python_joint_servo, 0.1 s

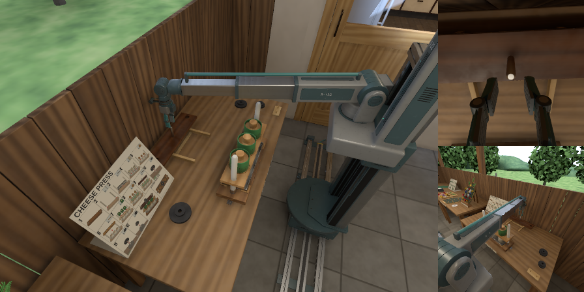R joints -13 87 238 238 0 -87 14, 958 216 149, 0 0 -100, -1 -100 0, 36. Torso joints 682. Base. Camera 339 1064 1030, 25 -64 -73, -94 -35 -1
arm.servo_j([-0.234, 1.511, 0.238, 0.238, -0.001, -1.516, 0.246])
arm.gripper.move(0.036)
torso.move(0.682)
base.move(0.000, 0.000, 0.000)

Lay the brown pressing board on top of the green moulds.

arm.servo_j([-0.234, 1.507, 0.238, 0.238, -0.002, -1.512, 0.245])
